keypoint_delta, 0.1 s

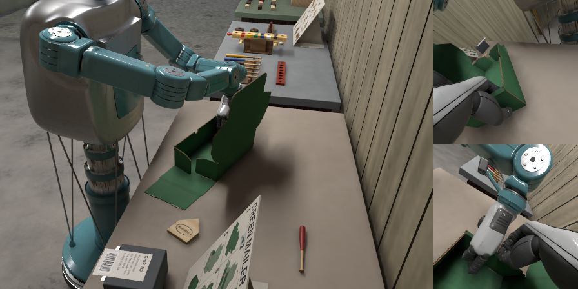R 91 684 1267, -2 100 -4, 61 4 79, 0, tips 16 43 123, 21 53 124, 5 50 122. L 47 751 1303, 2 100 3, 26 -3 96, 4, tips 15 -47 121, 21 -63 126, 4 -69 123. Base. Camera 777, 1 53 85, 100 -3 0

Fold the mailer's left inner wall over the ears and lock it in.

R500523494493499497494500496t501514494i500496498m500497501 L500513499497500500500500508t505472483i498529486m500508498 B500500500
